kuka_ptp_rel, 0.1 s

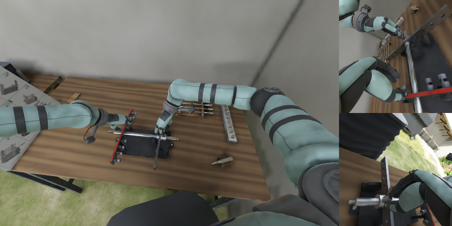R joints 64 44 -70 88 132 -79 -53, 422 -89 123, 0 -1 -100, -50 86 -1, 12, tips 13 24 105, 17 43 102, 3 54 105. L joints 82 54 -99 100 97 -24 -19, 480 84 136, 21 -1 -98, -15 99 -4, 26, tips 12 -20 104, 18 -59 105, 3 -59 105. Torso joints 321. Base. Camera 99 -22 647, 62 -17 -77, -25 -97 1

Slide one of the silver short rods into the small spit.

R: PTP_REL {A1 -0.51, A2 2.75, A3 -1.44, A4 5.26, A5 -10.36, A6 9.15, A7 13.31}
R: GRIP(22.0)
R: SET_index({index_x -0.1, index_y 2.5, index_z 0.0})
L: PTP_REL {A1 -0.07, A2 -0.03, A3 0.06, A4 -0.12, A5 0.23, A6 -0.04, A7 -0.24}
L: GRIP(26.1)
